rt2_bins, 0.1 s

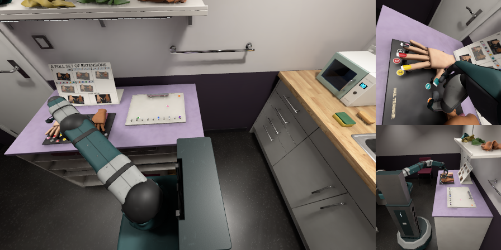R 621 -521 67, -9 10 -99, 71 -69 -13, 17, tips 17 25 106, 17 70 108, 6 43 74. Base. Head -94 52. Camera -65 97 781, -4 -62 -78, -100 7 0

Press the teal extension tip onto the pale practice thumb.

0 128 128 123 128 128 128 211 128 128 128 128 128 128 128 128 128 128 128 128 128 128
